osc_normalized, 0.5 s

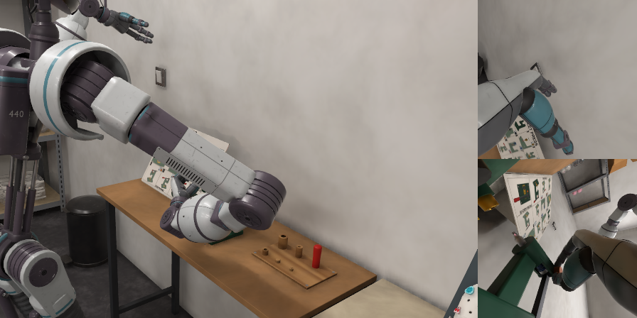R 539 -136 228, 81 -16 56, 18 98 3, 4, tips 18 42 152, 24 76 155, 9 56 79. L 752 337 647, 48 -84 -27, -71 -55 44, 119, tips 21 14 152, 30 -130 154, 6 -130 154. Base. Camera -735 -1159 837, 78 53 -33, 57 -82 5

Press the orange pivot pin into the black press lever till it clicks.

[-0.072, 0.019, 0.001, 0.000, 0.000, 0.000, 1.00, 0.000, 0.000, 0.000, -0.002, 0.012, 0.006, 0.000, 0.000, 0.000, 0.000, 0.000, 0.000, 0.000, 0.000, 0.000, -1.00, 0.000, 0.000, 0.000, 0.000, 0.000, 0.000, 0.000, 0.000, 0.000, 0.002, -0.001, 0.000]
